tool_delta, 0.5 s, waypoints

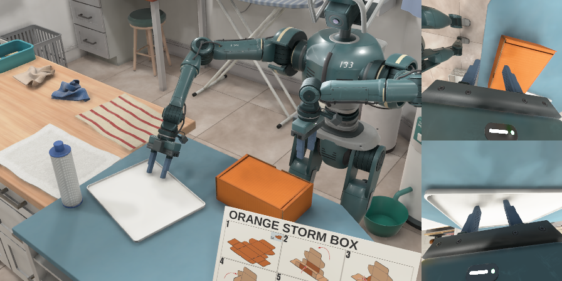R -231 1066 1408, -31 82 -47, 83 0 -55, 50. L 259 904 1283, -1 100 0, -66 -1 -75, 50. Base. Camera 1086, -2 55 83, 100 4 0

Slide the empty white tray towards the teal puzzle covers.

R469564526501492501499 L500500500 B500500500
